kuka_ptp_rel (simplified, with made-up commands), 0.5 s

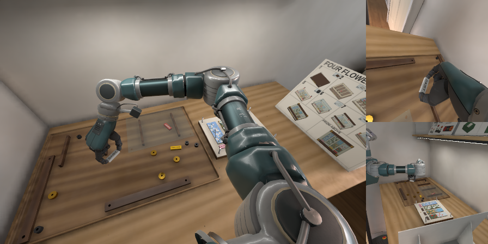R joints 88 39 -91 94 120 -69 -64, 483 -22 111, 0 0 -100, -38 92 0, 27, tips 15 19 124, 15 77 125, 6 45 63, -10 42 56, -22 41 51. Torso joints 635. Base. Head -38 46. Camera 118 -52 557, 54 -42 -72, -61 -79 0

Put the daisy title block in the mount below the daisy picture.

PTP_REL {A1 -1.68, A2 26.03, A3 0.88, A4 16.53, A5 -1.58, A6 2.01, A7 2.04}
GRIP(11.5)
SET_torso({t1 3.2})
